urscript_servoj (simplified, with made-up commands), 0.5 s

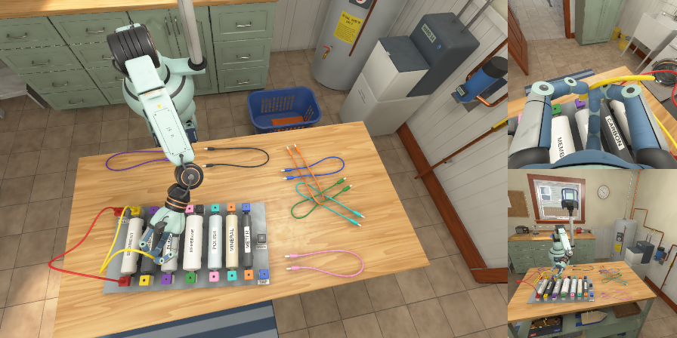R joints -15 47 76 -97 45 -129, 773 32 221, 77 -51 -38, -62 -72 -30, 2, tips 0 -15 136, 1 1 130, -7 8 131. Torso joints 304. Base. Camera 884 261 937, -42 12 -90, 18 98 4
servoj([-0.2637, 0.8174, 1.3224, -1.7016, 0.7848, -2.2564])
rq_move(252)
set_thumb([0.000, -0.015, 0.136])
set_index([0.001, 0.001, 0.130])
set_middle([-0.007, 0.008, 0.131])
set_torso([0.304])
set_base([0.000, 0.000, 0.0000])

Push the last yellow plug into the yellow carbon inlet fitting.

servoj([-0.1926, 0.9113, 1.3384, -1.8293, 0.7271, -2.3607])
rq_move(255)
set_thumb([0.000, 0.000, 0.125])
set_index([-0.009, -0.005, 0.122])
set_middle([0.003, -0.002, 0.123])
